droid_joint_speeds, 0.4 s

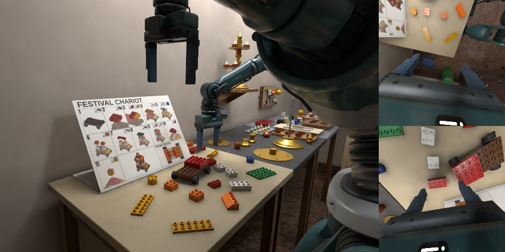R joints 94 28 -118 95 -88 64 -106, 459 -119 92, 0 1 -100, 14 99 0, 78. L joints 118 63 -92 128 -66 100 -24, 324 232 345, 0 0 -100, -100 1 0, 103. Torso joints 426. Base. Camera -24 586 346, 62 -76 -21, -77 -64 3

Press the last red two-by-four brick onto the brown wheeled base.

[-0.09, 0.04, -0.08, -0.08, -0.06, -0.12, 0.02, 0.29, 0.00, 0.00, 0.00, 0.00, 0.00, 0.00, 0.00, 0.06, -0.001, 0.000, 0.000, 0.000]
